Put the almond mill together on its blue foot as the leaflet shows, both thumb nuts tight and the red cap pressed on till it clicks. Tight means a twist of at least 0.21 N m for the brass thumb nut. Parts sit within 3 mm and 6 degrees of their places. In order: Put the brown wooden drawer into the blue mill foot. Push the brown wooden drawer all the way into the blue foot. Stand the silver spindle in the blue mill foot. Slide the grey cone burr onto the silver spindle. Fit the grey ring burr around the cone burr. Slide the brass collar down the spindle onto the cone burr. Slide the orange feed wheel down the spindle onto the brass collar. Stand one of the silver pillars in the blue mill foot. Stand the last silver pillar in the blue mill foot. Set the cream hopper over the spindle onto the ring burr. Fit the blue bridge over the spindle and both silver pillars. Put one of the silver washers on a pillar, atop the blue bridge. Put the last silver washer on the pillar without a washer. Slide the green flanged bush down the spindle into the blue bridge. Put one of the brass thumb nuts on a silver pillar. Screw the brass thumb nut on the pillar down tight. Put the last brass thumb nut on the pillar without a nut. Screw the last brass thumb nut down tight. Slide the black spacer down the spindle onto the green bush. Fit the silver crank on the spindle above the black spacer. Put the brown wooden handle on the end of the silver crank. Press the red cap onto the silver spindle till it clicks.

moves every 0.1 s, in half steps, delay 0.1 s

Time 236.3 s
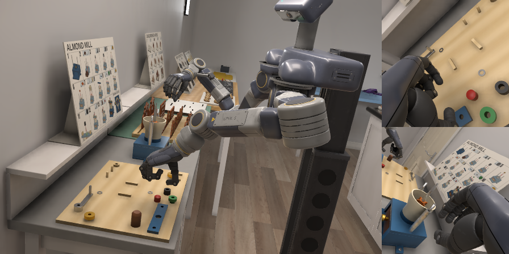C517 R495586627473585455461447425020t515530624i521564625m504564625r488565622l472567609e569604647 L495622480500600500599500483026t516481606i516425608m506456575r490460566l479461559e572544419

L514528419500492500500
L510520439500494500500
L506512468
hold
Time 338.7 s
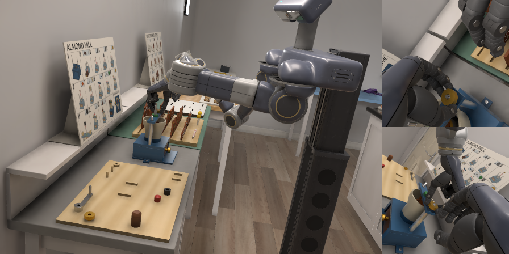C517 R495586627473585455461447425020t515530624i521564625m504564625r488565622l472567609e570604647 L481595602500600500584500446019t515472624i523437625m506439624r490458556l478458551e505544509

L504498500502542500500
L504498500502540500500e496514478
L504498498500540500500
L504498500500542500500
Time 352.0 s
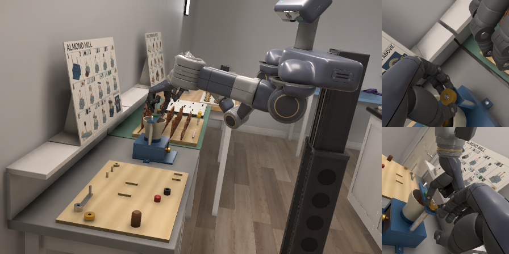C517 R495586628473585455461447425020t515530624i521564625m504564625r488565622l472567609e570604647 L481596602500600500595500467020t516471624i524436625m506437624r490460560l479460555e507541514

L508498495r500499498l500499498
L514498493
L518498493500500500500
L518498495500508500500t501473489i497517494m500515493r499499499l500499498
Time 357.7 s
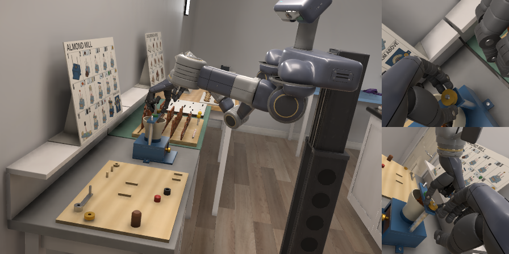C517 R495586628473585455461447425020t515530624i521564625m504564625r488565622l472567609e570604647 L481595602500600500597500474024t515474624i524435626m506435625r490460566l479461559e507541515

Li500501499m500505500
Lt500495499i499504499m500502499
Lt501481495i498510497m500506497r500500498l500500498
Lt502475492i498513496m500509496r500500497
Lt502477493r500500497l501500497
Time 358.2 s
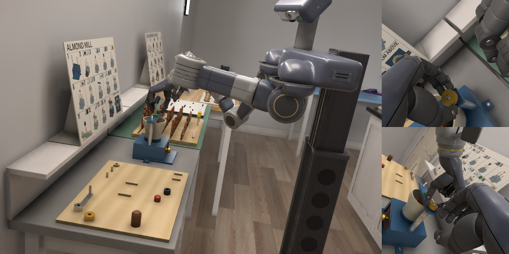C517 R495586628473585455461447425020t515530624i521564625m504564625r488565622l472567609e570604647 L481595602500600500597500474021t515472624i524436626m506437625r490460565l479461558e507541515

Li498514496m499509496r500500497
Lr500500497l501500498
Lt503478493r500500497l500500498
hold
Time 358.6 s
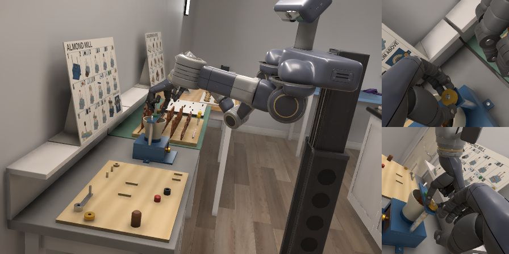C517 R495586628473585455461447425020t515530624i521564625m504564625r488565622l472567609e570604647 L481595602500600500597500474020t514472624i525437626m506438624r490460560l479461555e507541515

L502498498500502500500i497514495r500500497l500500498
L502498498500516500500e497496488
L502500498500532500500t504478493r500499498l500499498
L502500498502540500500t503476492i498515495r500499498
L504498500502542500500t502473490i498516494m500509496l500499499
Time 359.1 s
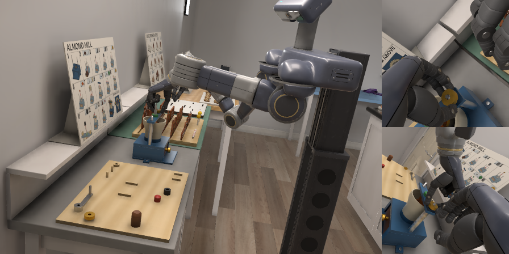C517 R495586628473585455461447425020t515530624i521564625m504564625r488565622l472567609e570604647 L481595602500600499593500463020t516472624i524437626m505439624r490460558l479460553e506540512

L504498500500542500500t501470488i497519493m500509496r499499499l500499499
L504498500500542500500t501469488m500510496e494510476
L504498500500542500500t500470488r500499499l500499499
L504500500502542500500t498470488r500498499
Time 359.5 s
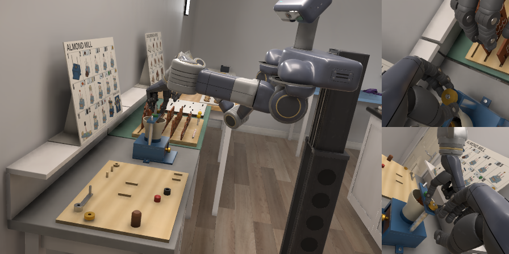C517 R495586628473585455461447425020t515530624i521564625m504564625r488565622l472567609e570604647 L481595602500600500574500433018t519471624i524437626m505440624r490459557l478459552e504544504

L504500500502540500500
L504500500500540500500
L504500500500526500500e499508492
L504498498500510500500t495470488
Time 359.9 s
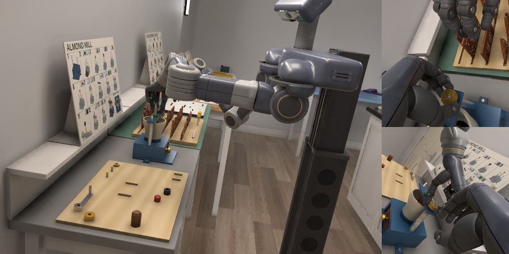C517 R495586627473585455461447425020t515530624i521564625m504564625r488565622l472567609e570604647 L481595602500600500552500415018t520471624i523437626m505440624r490457556l478458551e504547501

hold
Lt493470488i498520493
hold
hold
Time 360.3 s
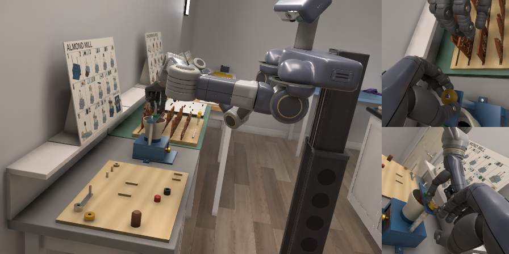C517 R495586628473585455461447425020t515530624i521564625m504564625r488565622l472567609e570604647 L481595602500600500551500414018t520471624i525437626m505440624r490457556l478458551e504547501

hold
Lt493470488i496518493
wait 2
Lt496483495i497510497m501506498
Lt500498500i500501500m500501500
Lt500501500i500499500m500499500
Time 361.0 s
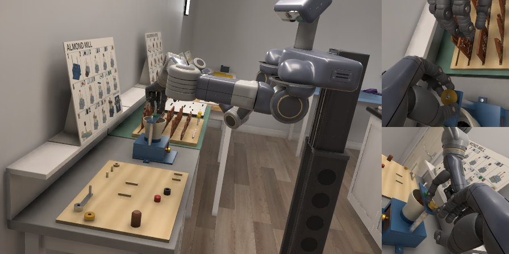C517 R495586628473585455461447425020t515530624i521564625m504564625r488565622l472567609e570604647 L481595602500600500551500414019t519472624i525436626m505439625r490457556l478458551e504547501

L504500498t500502500i501498500m500497500
Lt499503500i500497500m500496500
Lt498506500i500492500m500493500r500501502l500501501
Lt497506500i499493499m501491500r500502504l500502504
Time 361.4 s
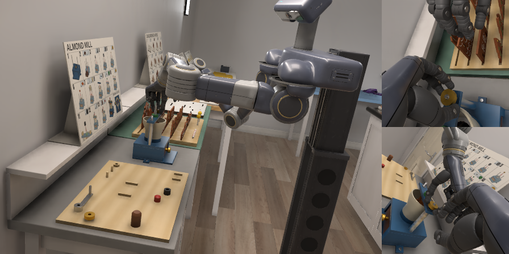C517 R495586628473585455461447425020t515530624i521564625m504564625r488565622l472567609e570604647 L481595602500600500550500414028t519476625i526432626m504434625r490457556l478458551e504547501

Lt497503500m501494500r500501503l501503504
Li499499499m501498500r500501506l501501505
Li499500500m501500500
Lr500500504l500500503
